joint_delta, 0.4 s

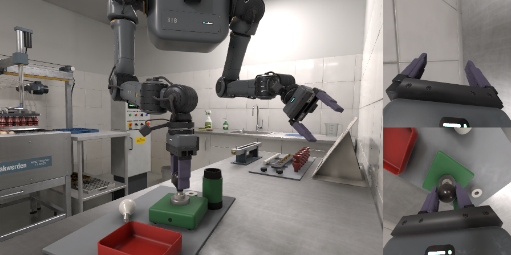R joints 1 1 -22 86 -32 -86 -49, 383 -78 104, 0 0 -100, -98 -21 0, 42. L joints -31 -6 9 123 -2 -37 99, 415 301 254, 81 11 -58, -54 -26 -80, 94. Torso joints 740. Base. Camera 957 -158 282, -98 18 -7, 18 98 1

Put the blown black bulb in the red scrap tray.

R539514500467292517180494 B500500500
